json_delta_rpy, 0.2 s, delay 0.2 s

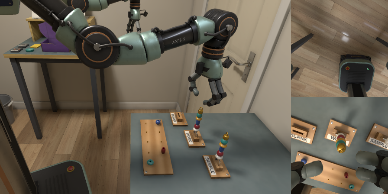R 576 -458 174, 0 0 -100, -1 -100 0, 40, tips 0 -29 130, 12 28 131, -12 28 131. L 657 237 208, 0 0 -100, 0 -100 0, 126, tips 0 75 145, 12 -74 147, -12 -74 147. Base. Camera 154 -836 502, 42 74 -52, 88 -46 4

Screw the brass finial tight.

{"right": {"position": {"x": -1.5, "y": 2.0, "z": 9.0}, "grip": 0.32}}
